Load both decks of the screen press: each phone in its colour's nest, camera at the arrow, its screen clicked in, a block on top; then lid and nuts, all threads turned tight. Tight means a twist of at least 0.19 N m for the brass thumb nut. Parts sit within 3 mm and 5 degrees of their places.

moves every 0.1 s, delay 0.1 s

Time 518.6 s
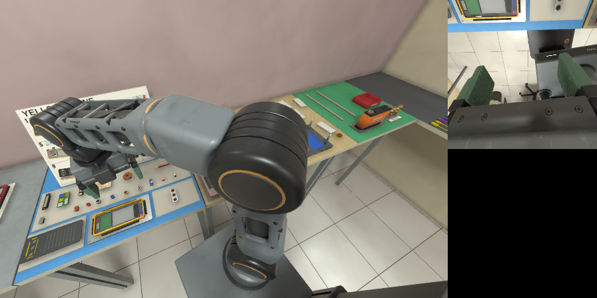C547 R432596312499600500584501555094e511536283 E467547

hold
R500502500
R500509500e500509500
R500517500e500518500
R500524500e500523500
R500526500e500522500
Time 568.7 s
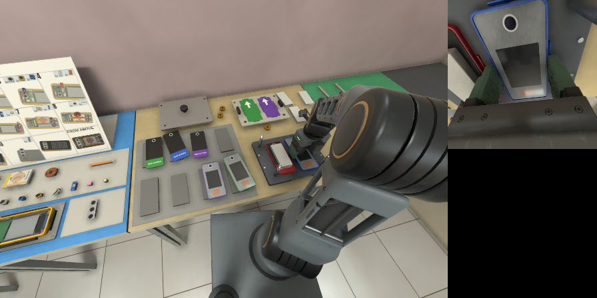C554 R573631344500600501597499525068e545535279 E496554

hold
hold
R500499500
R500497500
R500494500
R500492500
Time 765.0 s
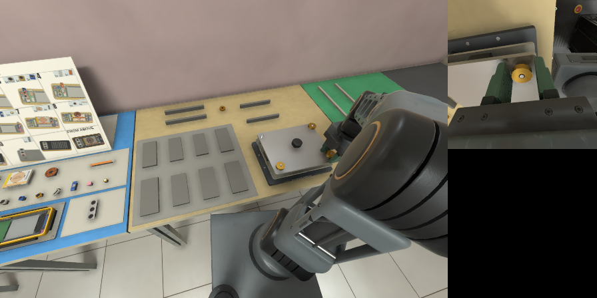C554 R588617331500600501536500407035e542534269 E496554

R500500500500443500500
R500500500500443501500
R500500500500443501500
R500500500500443500500
R500500500501443500500
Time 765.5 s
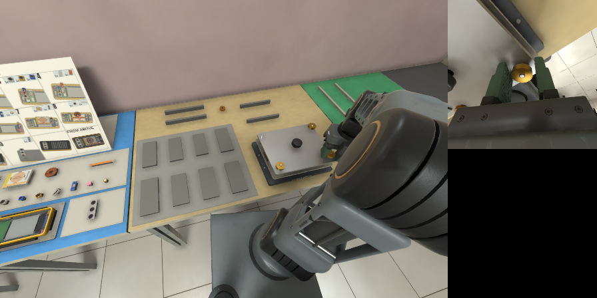C554 R588617331500600500598500482035e542534269 E496554

R500500500501443500500
R500500500500443500500
R500500500500443500500
R500500500500443500500
R500500500500443500500
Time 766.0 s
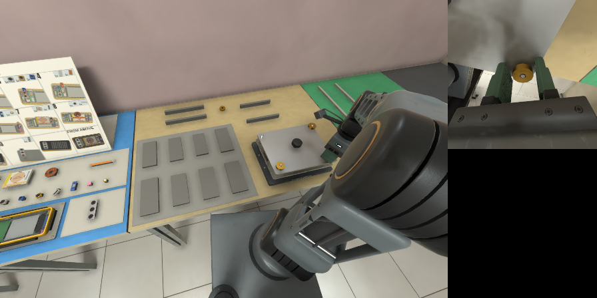C554 R588617331500600500567500575035e542534269 E496554

R500500500500443500500
R500500500501443500500
R500500500501444500500
R500500500500446500500
R500500500500454500500
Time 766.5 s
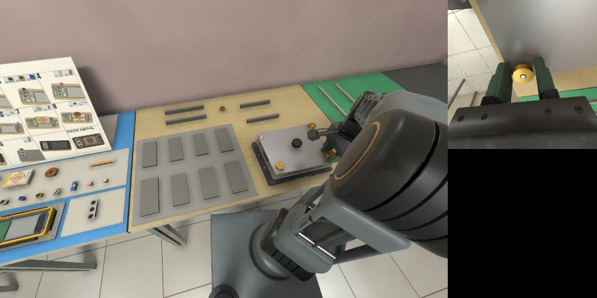C554 R588617331500600501472499596035e541534269 E496554

R500500500500464500500
R500500500500480500500
R500500500500492500500
hold
hold
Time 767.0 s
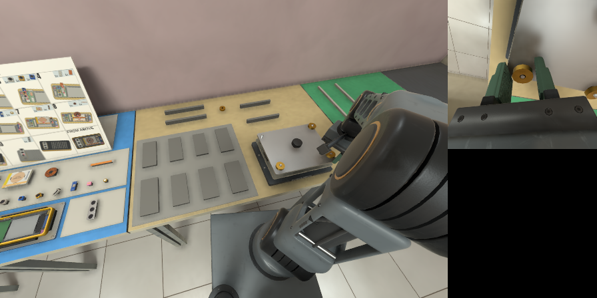C554 R588617331500600501434500575035e542534269 E496554

R500500500500501500485
hold
hold
hold
hold
hold
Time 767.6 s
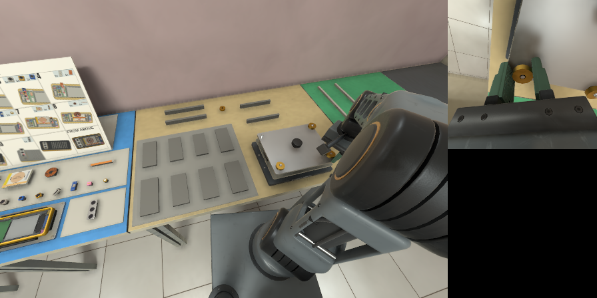C554 R588617331500600501434500576027e542534269 E496554

R501500500500501500500
R501500500500511500500
R501500500500524500500
R501500500500539500500
R501500500500549500500
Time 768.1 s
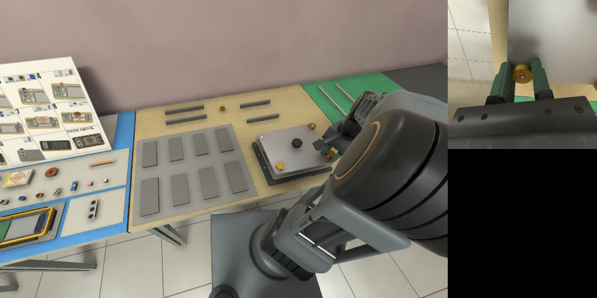C554 R588617331500600501453499588027e542534269 E496554

R501500500500554500500
R501500499499554500500
R501500499499555500500
R501500499500555500500
R501500499499555500500
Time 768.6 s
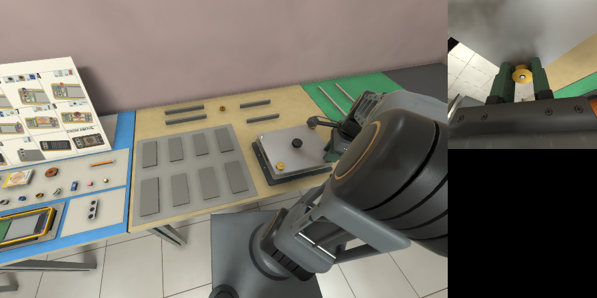C554 R588617331500600501544499590027e542534269 E496554

R501500499499555500500
R501500498499554500500
R500500498499555500500
R500500498499555500500
R500500498499555500500
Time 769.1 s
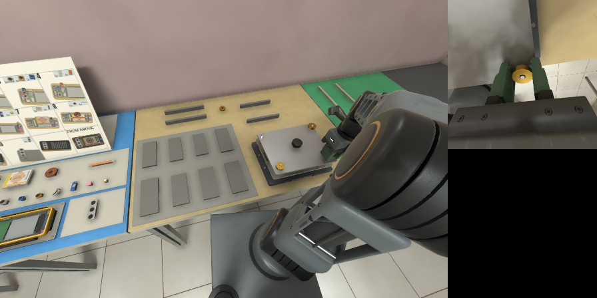C554 R588617331500600501599500514027e542534269 E496554

R500500498499555500500
R500500498499555500500
R500500498499555501500
R499500498499555501500
R499500498499555500500
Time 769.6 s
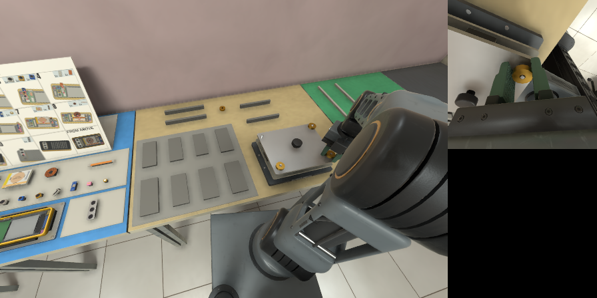C554 R588617331500600501568501426027e542534269 E496554

R499500498499555500500
R499500499500554500500
R499500499499555500500
R499500499499555500500
R499500499500555500500
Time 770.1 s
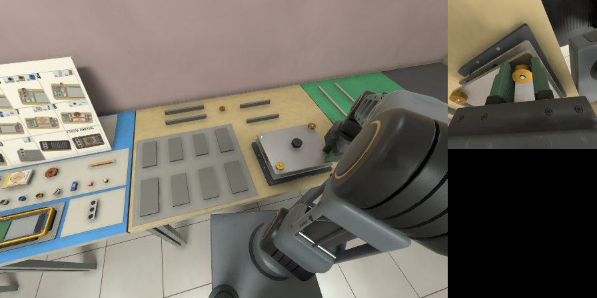C554 R588618331500600501477501403027e542534269 E496554

R499500499500555500500
R499500500499554500500
R499500500499555500500
R499500500500554500500
R499500500500554500500
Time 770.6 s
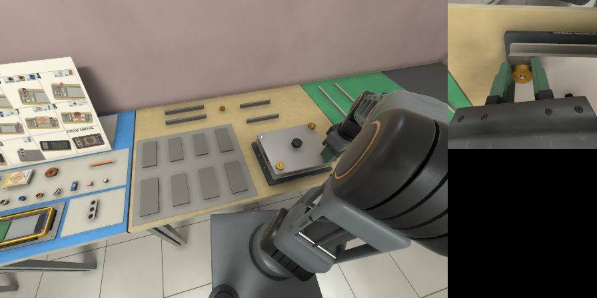C554 R588618331500600500407501464027e542534269 E496554

R500500500500553500500
R500500500500545500500
R500500500500534500500
R500500500500519500500
R500500500500507500500
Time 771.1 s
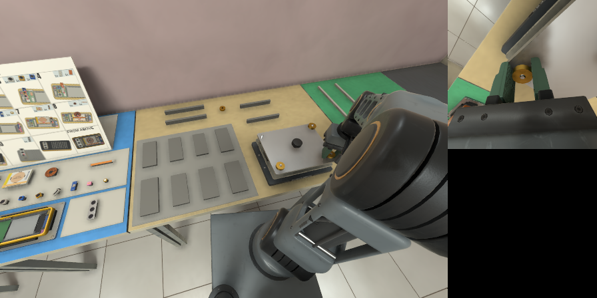C554 R588618331500600501408500540027e542534269 E496554

hold
hold
R500500500500499500510
R500500500500498500508
R500500500500494500500
R500500500500489500500
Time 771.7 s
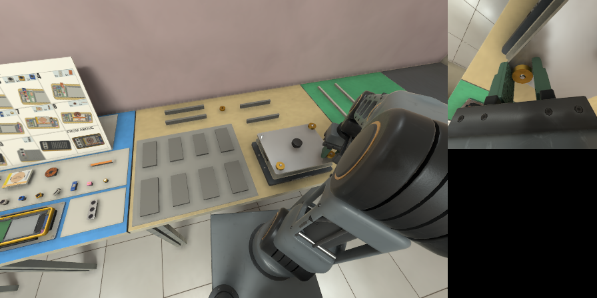C554 R588618331500600501408500540033e542534269 E496554

R500500500500481500500
R500500500500472501500
R500500500500459501500
R500500500500450500500
R500500500500444500500
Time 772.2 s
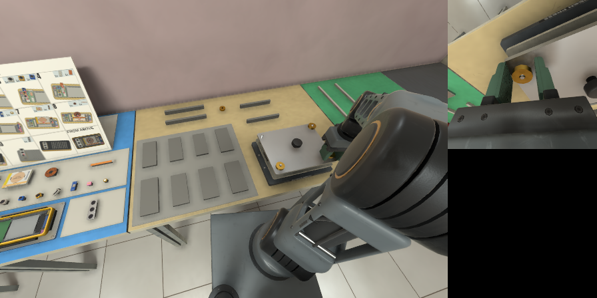C554 R588618331500600500400500490035e542534269 E496554

R500500500501443500500
R500500500501442500500
R500500500500444500500
R500500500500444500500
R500500500500443500500
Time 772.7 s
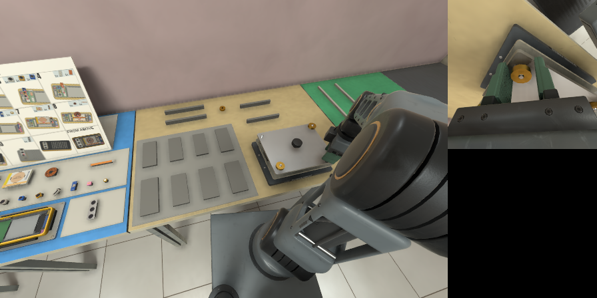C554 R588618331500600500456500410035e542534269 E496554

R500500499500443500500
R500500500500444500500
R500500500500443501500
R500500500500442501500
R500500500500442500500
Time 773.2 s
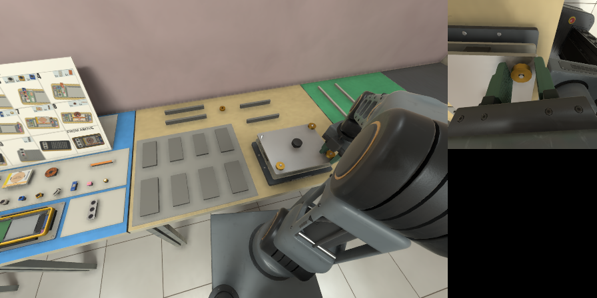C554 R588618331500600500554500416035e542534269 E496554

R500500500501443500500
R500500500501444500500
R500500500500443500500
R500500500500443500500
R500500500500442500500
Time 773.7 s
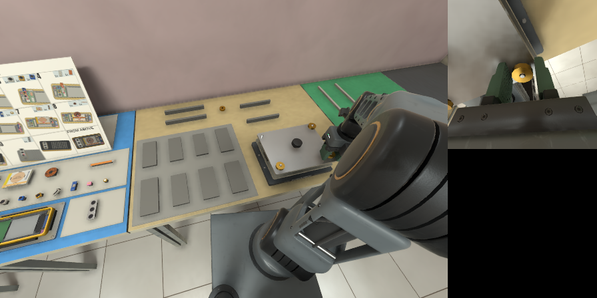C554 R588618331500600501600500502035e542534269 E496554

R500500500500443500500
R500500500500443500500
R500500500500443500500
R500499500500443500500
R500499500501442500500
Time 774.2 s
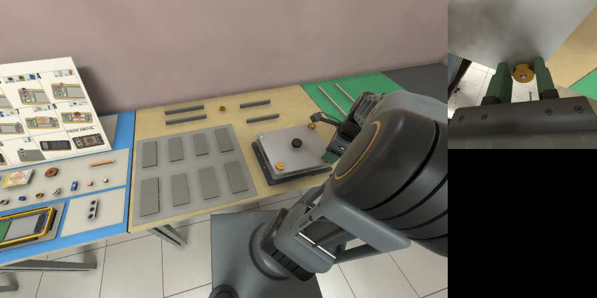C554 R588618331500600500551500586035e542534269 E496554

R500500500501443501500
R500501500500443500500
R500500501500445500500
R500500500500453500500
R501500500500464500500
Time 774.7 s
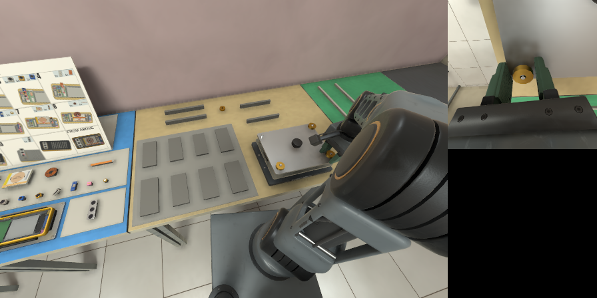C554 R588618331500600500455500589035e542534269 E496554

R500500500500480500500
hold
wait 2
R500500500500500500486
hold
hold
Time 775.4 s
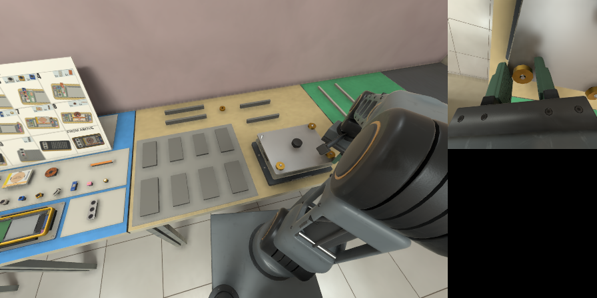C554 R588618331500600500434500575035e542534269 E496554

hold
hold
hold
R501500500500507500500
R501500500500518500500
